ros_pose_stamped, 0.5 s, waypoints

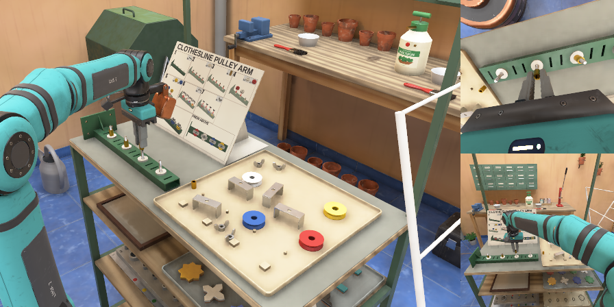R 443 331 85, 0 0 -100, -7 100 0, 13. Camera -21 -685 667, 53 69 -49, 80 -61 2
pose: {position: {x: 0.4428, y: 0.3308, z: 0.0847}, orientation: {x: 0.037, y: -0.999, z: -0.001, w: 0.002}}
gripper: {position: 0.0128}

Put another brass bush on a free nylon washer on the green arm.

pose: {position: {x: 0.4428, y: 0.3303, z: 0.0715}, orientation: {x: 0.037, y: -0.999, z: -0.001, w: 0.001}}
gripper: {position: 0.0000}
